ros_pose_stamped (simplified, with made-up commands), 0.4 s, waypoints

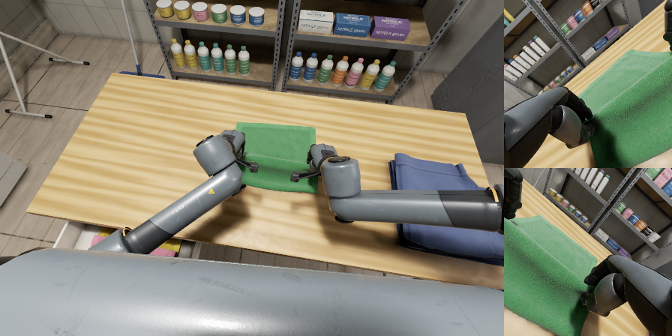R 464 -145 851, 5 0 -100, 100 -3 5, 3, tips 18 41 121, 25 60 125, 6 60 124, -13 55 121. L 487 83 851, 4 -1 -100, -99 10 -4, 1, tips 18 -43 120, 25 -60 125, 6 -61 125, -13 -54 121. Base. Head 5 62. Camera 114 6 1482, 47 4 -88, 9 -100 0
right_pose: {position: {x: 0.4638, y: -0.1449, z: 0.8508}, orientation: {x: 0.719, y: 0.695, z: 0.020, w: 0.017}}
right_gripper: {position: 0.0028}
right_thumb: {thumb_x: 0.0180, thumb_y: 0.0408, thumb_z: 0.1213}
right_index: {index_x: 0.0246, index_y: 0.0597, index_z: 0.1246}
right_middle: {middle_x: 0.0056, middle_y: 0.0604, middle_z: 0.1243}
right_ring: {ring_x: -0.0133, ring_y: 0.0547, ring_z: 0.1209}
left_pose: {position: {x: 0.4870, y: 0.0830, z: 0.8513}, orientation: {x: -0.671, y: 0.741, z: -0.017, w: 0.014}}
left_gripper: {position: 0.0012}
left_thumb: {thumb_x: 0.0176, thumb_y: -0.0431, thumb_z: 0.1202}
left_index: {index_x: 0.0247, index_y: -0.0602, index_z: 0.1245}
left_middle: {middle_x: 0.0056, middle_y: -0.0613, middle_z: 0.1247}
left_ring: {ring_x: -0.0132, ring_y: -0.0544, ring_z: 0.1208}
base: {forward: 0.0000, left: 0.0000, turn_left: 0.000}
head: {pan: 0.086, tilt: 1.080}

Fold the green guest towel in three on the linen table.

right_pose: {position: {x: 0.4637, y: -0.1449, z: 0.8536}, orientation: {x: 0.719, y: 0.695, z: 0.020, w: 0.017}}
right_gripper: {position: 0.0000}
right_thumb: {thumb_x: 0.0202, thumb_y: 0.0628, thumb_z: 0.1110}
right_index: {index_x: 0.0237, index_y: 0.0426, index_z: 0.1175}
right_middle: {middle_x: 0.0056, middle_y: 0.0523, middle_z: 0.1208}
right_ring: {ring_x: -0.0134, ring_y: 0.0546, ring_z: 0.1206}
left_pose: {position: {x: 0.4864, y: 0.0833, z: 0.8537}, orientation: {x: -0.672, y: 0.741, z: -0.016, w: 0.014}}
left_gripper: {position: 0.0004}
left_thumb: {thumb_x: 0.0206, thumb_y: -0.0622, thumb_z: 0.1111}
left_index: {index_x: 0.0237, index_y: -0.0426, index_z: 0.1175}
left_middle: {middle_x: 0.0056, middle_y: -0.0534, middle_z: 0.1210}
left_ring: {ring_x: -0.0133, ring_y: -0.0546, ring_z: 0.1208}
base: {forward: 0.0001, left: 0.0000, turn_left: 0.000}
head: {pan: 0.083, tilt: 1.079}
